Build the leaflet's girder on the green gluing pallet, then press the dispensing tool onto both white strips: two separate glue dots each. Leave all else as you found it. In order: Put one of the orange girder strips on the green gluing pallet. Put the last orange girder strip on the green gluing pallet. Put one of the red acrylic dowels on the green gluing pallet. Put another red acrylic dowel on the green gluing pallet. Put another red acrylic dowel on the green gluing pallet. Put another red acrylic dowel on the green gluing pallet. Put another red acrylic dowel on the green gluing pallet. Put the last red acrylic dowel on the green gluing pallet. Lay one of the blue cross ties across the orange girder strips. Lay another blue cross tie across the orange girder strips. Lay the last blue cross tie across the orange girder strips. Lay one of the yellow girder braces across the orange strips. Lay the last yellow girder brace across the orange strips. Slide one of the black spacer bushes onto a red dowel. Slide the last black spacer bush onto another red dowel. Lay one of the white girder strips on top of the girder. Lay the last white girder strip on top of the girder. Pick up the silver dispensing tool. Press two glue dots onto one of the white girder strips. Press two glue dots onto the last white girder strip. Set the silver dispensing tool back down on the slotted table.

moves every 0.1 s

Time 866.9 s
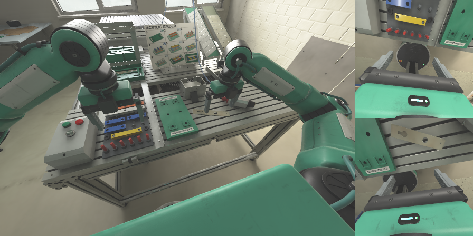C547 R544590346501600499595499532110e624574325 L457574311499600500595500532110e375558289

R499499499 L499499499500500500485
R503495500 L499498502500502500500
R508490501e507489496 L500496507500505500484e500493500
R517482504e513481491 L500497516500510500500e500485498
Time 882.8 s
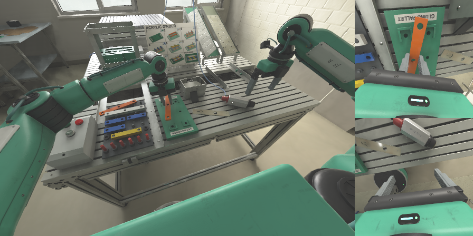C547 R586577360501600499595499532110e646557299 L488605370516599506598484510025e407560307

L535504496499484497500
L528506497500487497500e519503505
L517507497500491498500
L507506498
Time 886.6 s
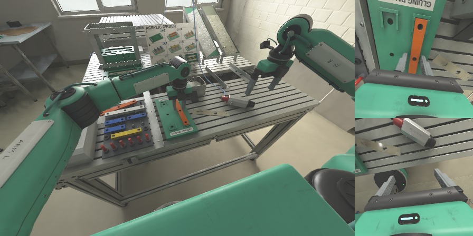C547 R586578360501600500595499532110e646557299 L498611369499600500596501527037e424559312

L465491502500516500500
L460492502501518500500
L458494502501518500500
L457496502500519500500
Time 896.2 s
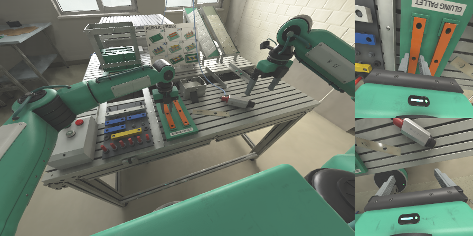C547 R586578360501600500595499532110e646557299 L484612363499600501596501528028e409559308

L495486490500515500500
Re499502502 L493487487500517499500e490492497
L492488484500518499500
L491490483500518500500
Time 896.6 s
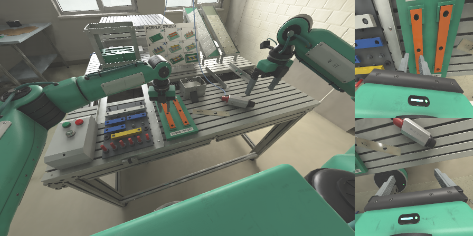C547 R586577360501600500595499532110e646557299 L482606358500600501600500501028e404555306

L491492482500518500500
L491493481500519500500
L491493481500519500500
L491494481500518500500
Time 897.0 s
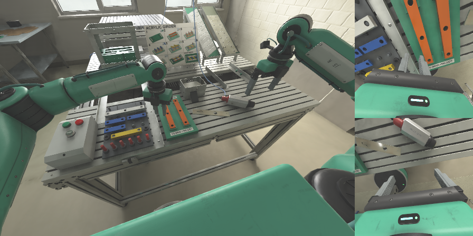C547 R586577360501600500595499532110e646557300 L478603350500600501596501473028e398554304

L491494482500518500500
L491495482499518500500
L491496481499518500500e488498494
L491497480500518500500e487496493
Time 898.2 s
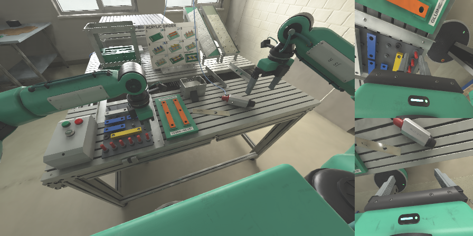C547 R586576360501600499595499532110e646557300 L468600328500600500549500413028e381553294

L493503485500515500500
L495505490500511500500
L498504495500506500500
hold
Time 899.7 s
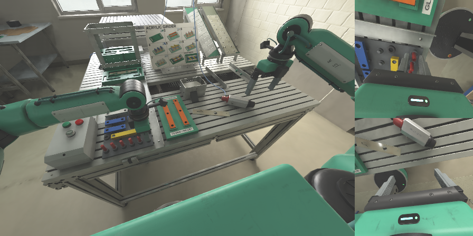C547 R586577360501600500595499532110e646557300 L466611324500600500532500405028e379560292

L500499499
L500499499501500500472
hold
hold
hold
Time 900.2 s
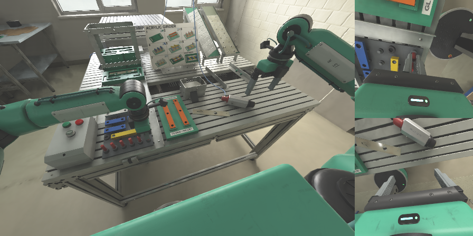C547 R586577360501600500595499532110e646557300 L466611324500600501532501405011e379560292

L499495499
L499488499
L502482500
L507480502
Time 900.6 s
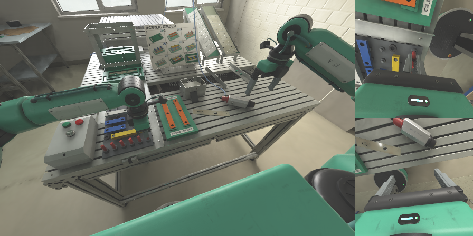C547 R586577360501600500595499532110e646557300 L467607324500600501532501405010e379558292

L518482508
L531486515
L541490521
L545492523500500500500
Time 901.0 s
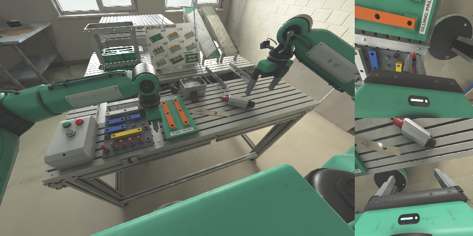C547 R586577360501600500595499532110e646557300 L479601331499600500532500405010e391554300

L546495523500500499500e547495521
L546498523e547496518
L545501523e547497515
L542504521
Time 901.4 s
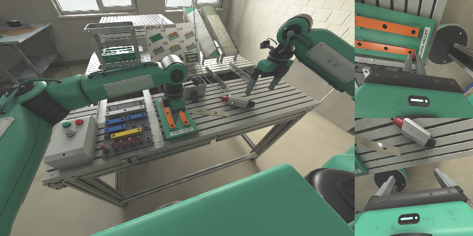C547 R586577360501600500595499532110e646557300 L498600341500600499532499405010e411552309

L533507516
L519510510
L508509504
hold
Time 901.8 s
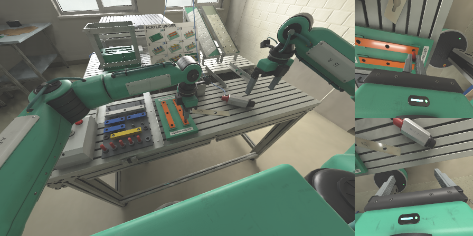C547 R586577360501600500595499532110e646557300 L508603346500600500532500405010e421553311

L500500499
hold
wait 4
L499500499
L499501500
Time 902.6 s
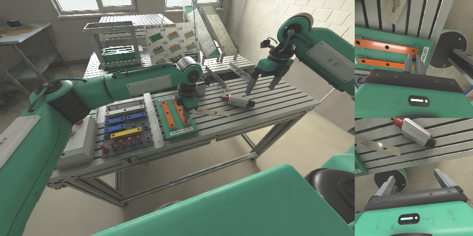C547 R586577360501600500595499532110e646557300 L508603347500600500532500405010e422554311

L499502500501500501500
L500503499
L500504498
L499505499
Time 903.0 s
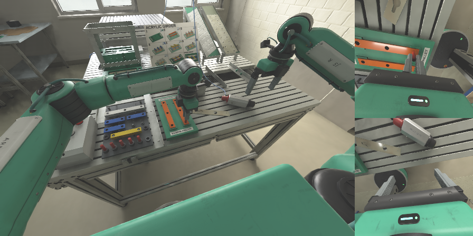C547 R586577360501600500595499532110e646557300 L508605347499600501532501405010e422554311

L499505499
L499505499
L499505499
L499505499
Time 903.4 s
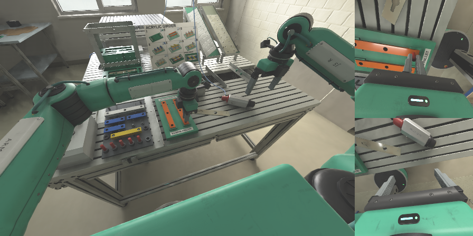C547 R586577360501600500595499532110e646557300 L508608347499600501532501405010e422556311

L499505499
L500505499
L500504499
hold
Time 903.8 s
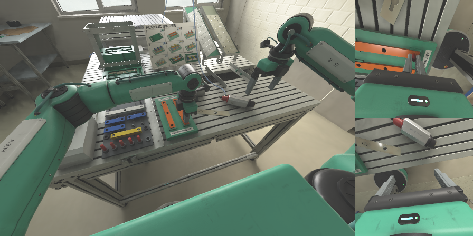C547 R586577360501600500595499532110e646557300 L508610347499600501532501405010e422557311

hold
L499499499
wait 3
L500499499500500500513
hold
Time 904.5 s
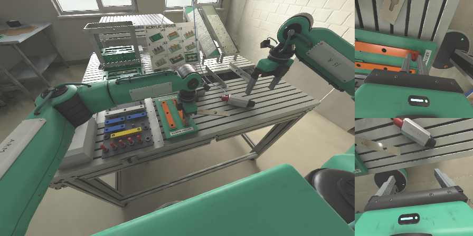C547 R586577360501600500595499532110e646557300 L508610347499600501532501405019e422557311

hold
hold
L499496499
L499488498
L496482497500500500505
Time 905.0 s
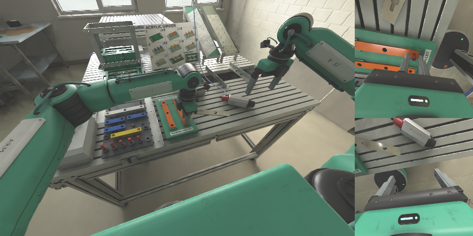C547 R586577360501600500595499532110e646557300 L508609347499600500532501405023e422556311

L489481493
L477483487
L463486481
L453489477e454495487
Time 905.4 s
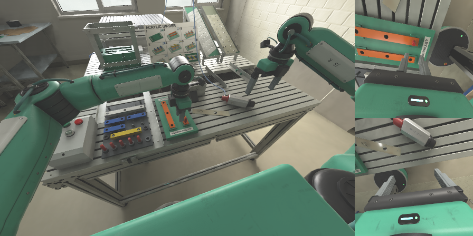C547 R586577360501600499595499532110e646557300 L499601342499600501532501405028e412553309

L449493475
L449495474499500499500
L449498473
L449500474
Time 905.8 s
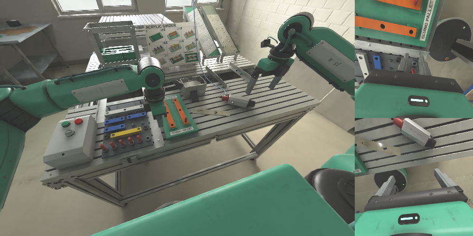C547 R586576360501600500595499532110e646557300 L478598331500600501532500405028e390553300

L451503475e456503472
L457505477e460503472
L468507483
L481508490
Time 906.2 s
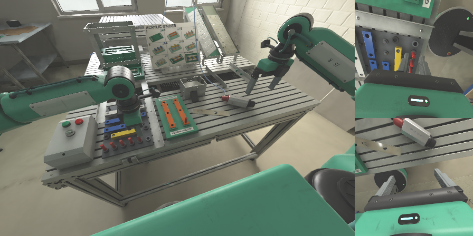C547 R586577360501600500595499532110e646557300 L460601322501600500532500405028e374555288

L492505495
hold
hold
hold
hold
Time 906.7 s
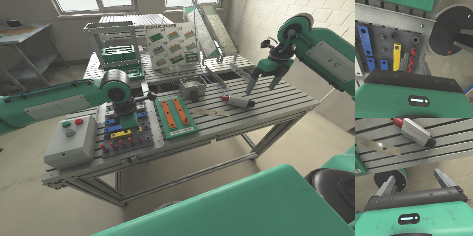C547 R586577360501600500595499532110e646557300 L458602321500600500532500405028e372556286

hold
hold
L499508499501499500500
L499516499501499501500
L499519499
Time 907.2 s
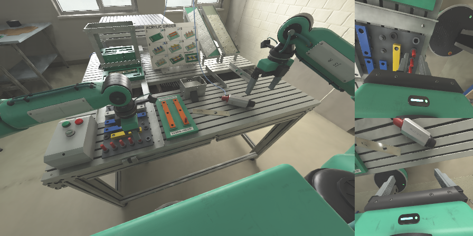C547 R586577360501600500595499532110e646557300 L458605321500600500533500406028e372558286

L500516499
L499510499
hold
hold
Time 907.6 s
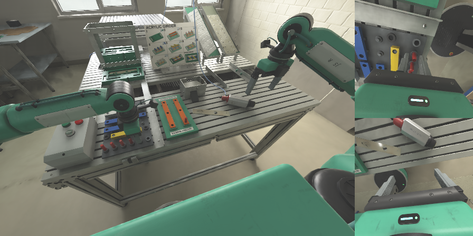C547 R586577360501600500595499532110e646557300 L458610321499600500533501406028e372560286

L500499499500500500472
hold
hold
hold
L499498499
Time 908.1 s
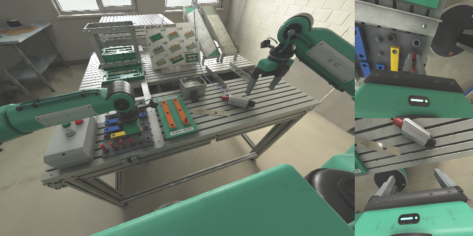C547 R586577360501600500595499532110e646557300 L458610321499600500533500406010e372560286

L500491499
L501484499
L504480503
L510481510
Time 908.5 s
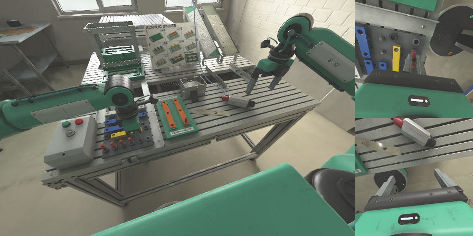C547 R586577360501600500595499532110e646557300 L459605322499600500533501406010e373557287

L521484521
L531488531e534489525
L536491537
L538493538501500499500
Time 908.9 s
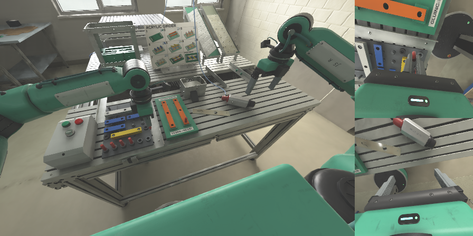C547 R586577360501600500595499532110e646557300 L469600332499600500533500406010e386553297

L538495538
L538497539501500499500
L538499539
L538500539
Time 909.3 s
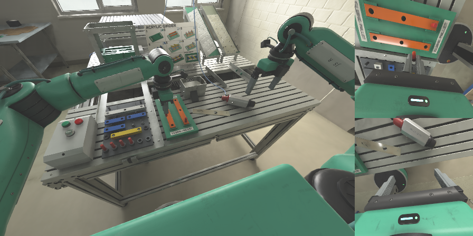C547 R586576360501600500595499532110e646557300 L487598352500600499533499406010e406552307

L536503537501500499500e549497513
L532505533
L522508522
L512510511
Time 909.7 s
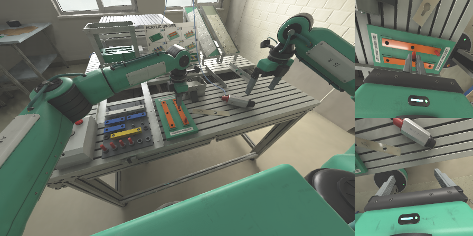C547 R586577360501600500595499532110e646557300 L500601366500600499533499406010e424552311

L503507504
hold
hold
hold
hold
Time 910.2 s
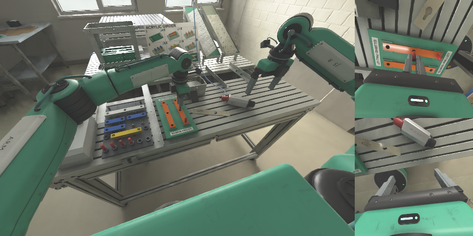C547 R586577360501600500595499532110e646557300 L501603367500600500533500406010e425553312

hold
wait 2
L499501499500500501500
L499502499
L500504499
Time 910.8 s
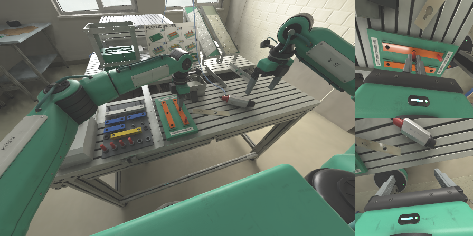C547 R586577360501600500595499532110e646557300 L501604367499600500533500406010e426554312

L499504499
L499504499
L499504499
L499505498
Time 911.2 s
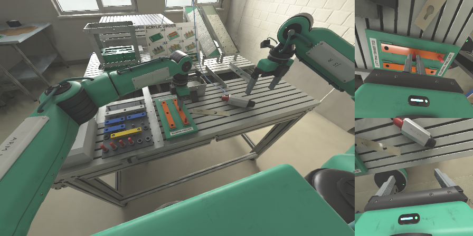C547 R586577360501600500595499532110e646557300 L501606367499600500533500406010e426555312

L499505498
L499504499
L500504499
L500505499
